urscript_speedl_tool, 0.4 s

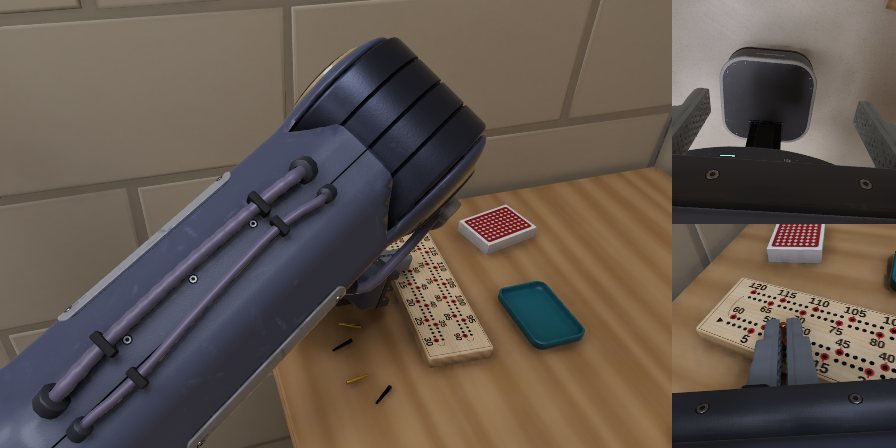R 91 498 585, 70 38 60, 65 0 -76, 4. L -495 240 353, 0 100 0, 91 0 41, 110. Camera 532, 1 60 80, 100 -2 0

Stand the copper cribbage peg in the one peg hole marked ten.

speedl(in_tool([-0.013, 0.000, 0.002, 0.00, 0.00, 0.00]), a=5) # right
rq_move(254) # right
speedl(in_tool([0.000, 0.000, 0.000, 0.00, 0.00, 0.00]), a=5) # left
rq_move(0) # left
